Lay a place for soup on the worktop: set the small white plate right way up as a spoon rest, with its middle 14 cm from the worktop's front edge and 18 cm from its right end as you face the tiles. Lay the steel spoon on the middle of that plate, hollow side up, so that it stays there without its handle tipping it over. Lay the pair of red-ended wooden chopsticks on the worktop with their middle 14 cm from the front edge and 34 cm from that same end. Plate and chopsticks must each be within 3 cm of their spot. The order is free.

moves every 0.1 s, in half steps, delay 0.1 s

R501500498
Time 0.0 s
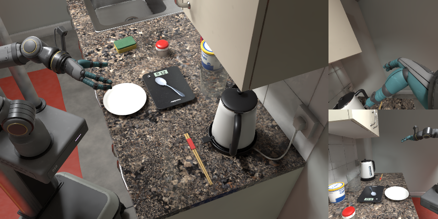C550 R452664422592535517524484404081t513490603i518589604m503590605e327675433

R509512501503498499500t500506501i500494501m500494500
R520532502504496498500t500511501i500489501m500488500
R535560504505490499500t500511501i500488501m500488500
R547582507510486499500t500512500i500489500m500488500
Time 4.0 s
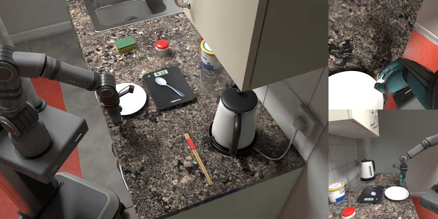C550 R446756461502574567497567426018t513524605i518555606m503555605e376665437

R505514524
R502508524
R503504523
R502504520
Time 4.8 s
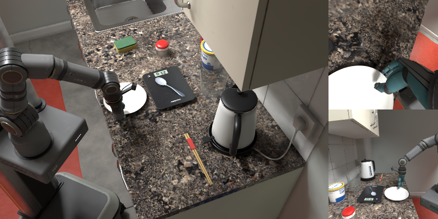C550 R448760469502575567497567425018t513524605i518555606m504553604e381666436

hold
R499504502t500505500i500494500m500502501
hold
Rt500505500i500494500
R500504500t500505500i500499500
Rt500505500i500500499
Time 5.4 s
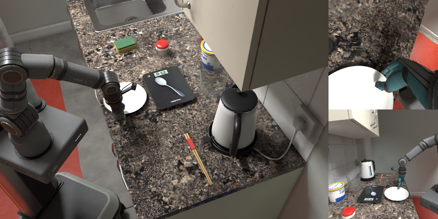C550 R447760469502575567497567425011t513528605i518551606m504552604e381667436

Rt500505500
Rt500505500
Rt500504500m500502501
Rt501506497i500495498m500500501
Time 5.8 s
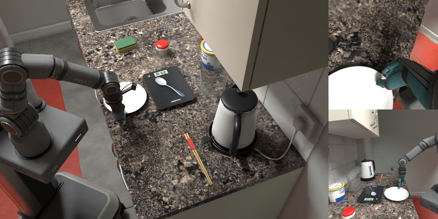C550 R448761469502575567497567425005t513533605i518551605m504552604e381667436

Rt502515493i499489496m500497499
Rt503523487i499483493m500493497
Rt503524486i499482492m500493497
hold
R499504497t503522487i499482492
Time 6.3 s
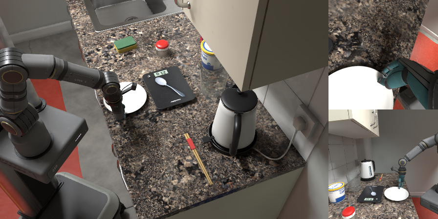C550 R448761469502574567497567426000t513539603i517549604m503550604e381667436

hold
R499506495
hold
R499506495
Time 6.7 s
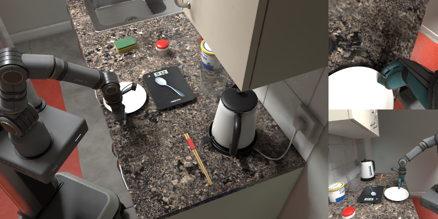C550 R448761469502574567498567426000t513538603i520547604m503549604e381667436

R499504495504500500500
R499502495509500501500
R500498493519500500500
R499494490526500499500
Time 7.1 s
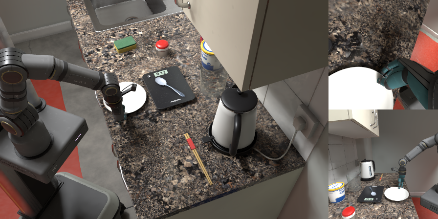C550 R447761469502573568497569427000t514537603i521546604m504548603e381667436

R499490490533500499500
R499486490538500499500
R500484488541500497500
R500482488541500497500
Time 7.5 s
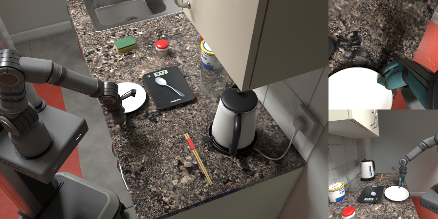C550 R447759468502559581497581441000t514537603i521546604m504548604e380666434

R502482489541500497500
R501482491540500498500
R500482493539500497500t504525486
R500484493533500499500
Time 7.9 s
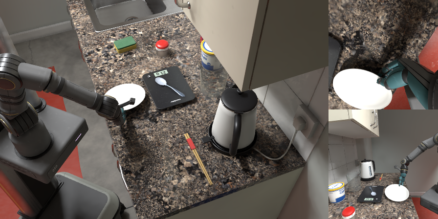C550 R447756467503537593498593463000t513536603i521545604m503549604e381667430

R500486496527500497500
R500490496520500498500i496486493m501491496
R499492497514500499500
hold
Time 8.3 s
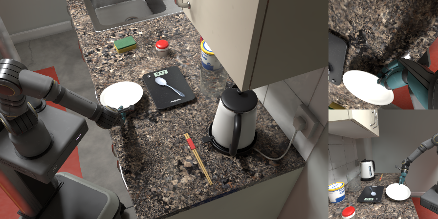C550 R448753467503520598500598480000t512536603i519546604m503551605e382668426

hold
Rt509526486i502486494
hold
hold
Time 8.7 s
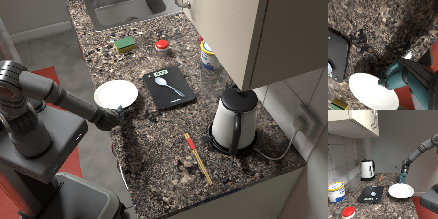C550 R447752467503517598500598483000t510536603i515546604m505551604e382668425

R507500476502506501500
R516500454502514501500
R526498425502522501500
R532498407502528501500
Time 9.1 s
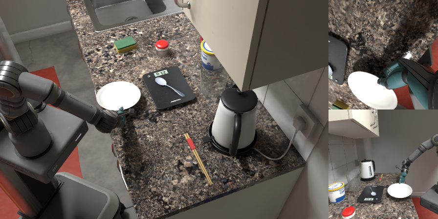C550 R448752465505517598499598483000t512537603i517546604m505551604e382669424

R537498391502534501500
R539500384503536499500
R542498378503538499500
R542498378500538500500t508525486i499485493m499490495
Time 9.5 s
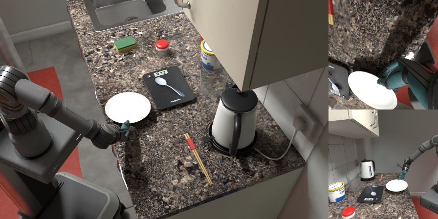C550 R456752445525517595495599483000t512537603i517546604m505551604e382670419

R542498378500538500500e503518460
R543500381500536500500e504522458
R543500381503536499500
R543498381502538501500
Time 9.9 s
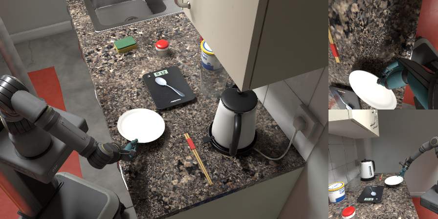C550 R465752423547518587491598485000t513536604i519546604m504550604e383673413

R543498381500538500500
R542500386499538502500
R538504401491532507500
R531510425484526516500
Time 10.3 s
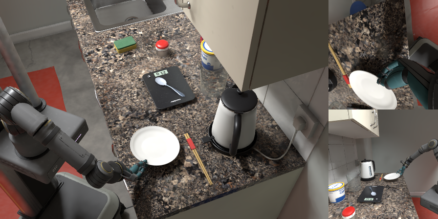C550 R473753402565518574487598487000t513536604i519546604m504550604e386678406

R520512458476514525500
R514516485473506530500
R508516502471502534500
R508516507471500534500
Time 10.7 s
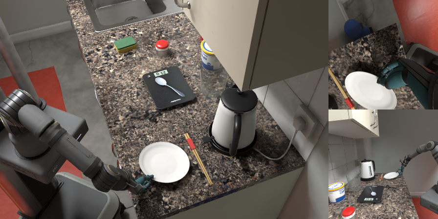C550 R478755391569536563473593476000t513537603i519545604m503550604e391680407

R507514509471500534500
R505512508472500532500
R505510508475500530500
R505508508478500524500
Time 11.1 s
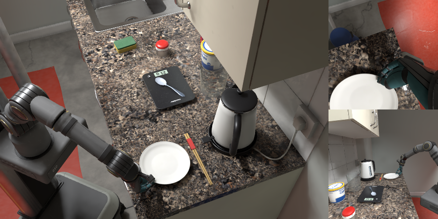C550 R478759392560560553455580461000t513538603i520546604m503550604e397680413

R504506505483498520500
R502504504487498513500t507522488i497484492m501490495
hold
R501504503498500503500
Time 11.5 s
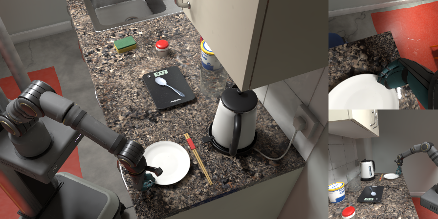C550 R479760392551573546446569452000t513539603i519546604m504550604e401681417

hold
hold
R500504504t506517491i500488494m500493496
R501504505t502506498i500496499m500497499
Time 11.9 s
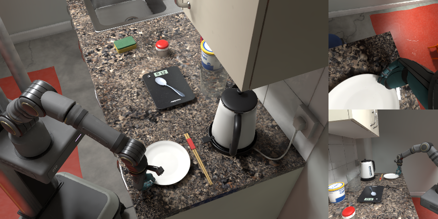C550 R479760392550574545445567451000t513539603i517546604m504550604e401681417

R501502505t500499500i500501500m500501500
R503500507t500498500i499501500m500501500
Rt500498500i499502500m500502500
R502500504t500498500i499502500m500502500
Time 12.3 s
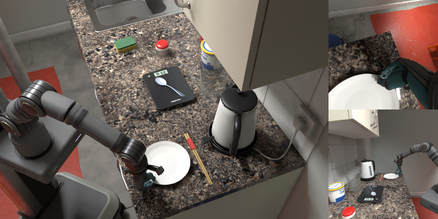C550 R479760392550574545444567451001t513536603i517548605m504552604e401681417

R493496496t500493500i500505500m500506500
R486490489t500489501i500505500m499507501
R476478481i501504500m499508501
R474464477
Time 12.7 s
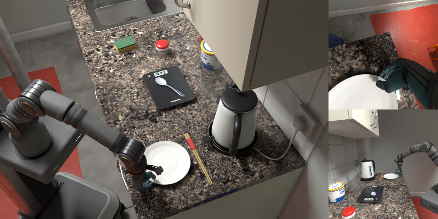C550 R478759391550574545445567451014t513528603i517553605m504557605e401681417

R479452481m500499500
R487448487m500496500
R494454494m500495500
R496466495
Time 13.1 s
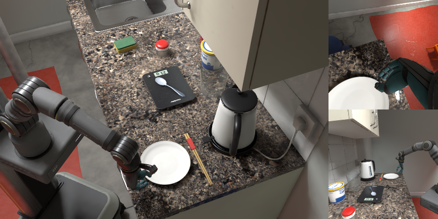C550 R474751388550574545445567451018t512525604i518554605m504557605e397678418

R499480497
hold
hold
hold
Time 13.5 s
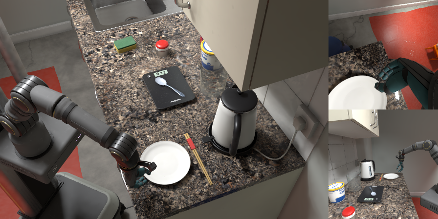C550 R474748388550574545445567451017t512525604i518554605m504555605e396677418

Ri500501501
Rt500496502i500506502m500497498
Rt500485502i498516502m500487488
Rt500474501i496525500m501483474
Rt501472498i496526497m502485467
Rt501478497i497519497m501493473
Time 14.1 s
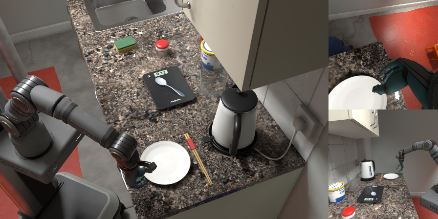C550 R474748388550574545445567451032t512512606i516570607m504542592e396677418

Rm500500484
Ri499504499m500501492
hold
hold
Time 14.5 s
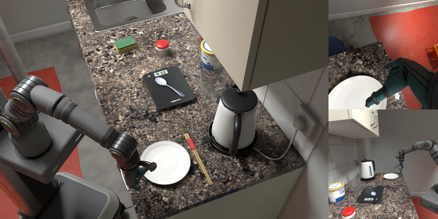C550 R474748388550574545445567451060t513490603i513589604m505537564e396677418

R504498505494488499500t500507501i500498501
R511498509488476500500t500510499i500492501
R518498517482460499500t500513494i500489497
R523498520478452498500t500513488i500488492
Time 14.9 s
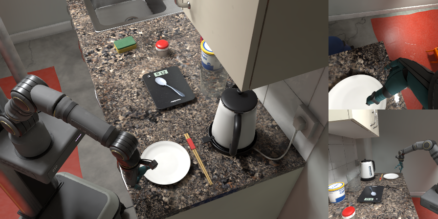C550 R475748389547575546448566446053t513496604i513586605m505537563e396677419

R527500525474442496500t500510488i500488487
R529500526474438496500t500511492i500490490
R529502529473434498500t500510496i500490494
R531504530470434499500i500494499
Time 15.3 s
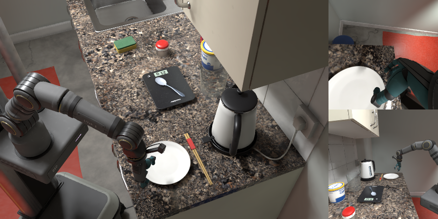C550 R479748393533581548472557423030t514510592i513568593m505537563e398677421

R533504531470434499500i501495498m500500499
R531504530472436497500t500499500i500498500
R531502530472436500500t500501500i500497500
R530502532472436500500
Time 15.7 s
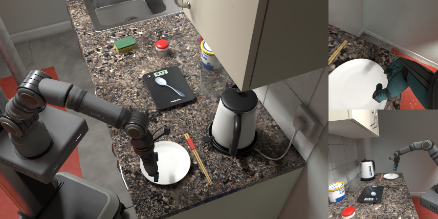C550 R484749399514589542507542409019t514517590i514562591m505537562e399677423

R532502533472434500500t500502499i501496499
R532502533470434499500t501508498i502490497m500500498e504500505
R532502536470436499500t500501500i500498500m500500501
R532502536469436500500i499503501m500500501
